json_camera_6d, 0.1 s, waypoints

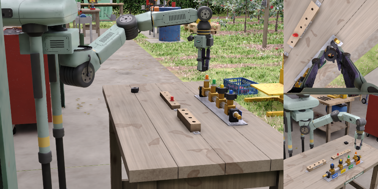R 290 -137 1910, 0 97 26, 64 -20 74, 33. Base. Camera 518, -1 -97 -26
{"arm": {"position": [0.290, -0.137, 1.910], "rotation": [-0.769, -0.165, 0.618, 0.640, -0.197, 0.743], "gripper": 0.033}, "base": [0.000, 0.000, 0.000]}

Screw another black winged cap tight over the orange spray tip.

{"arm": {"position": [0.305, -0.128, 1.884], "rotation": [-0.895, -0.109, 0.432, 0.446, -0.230, 0.865], "gripper": 0.023}, "base": [0.000, 0.000, 0.000]}
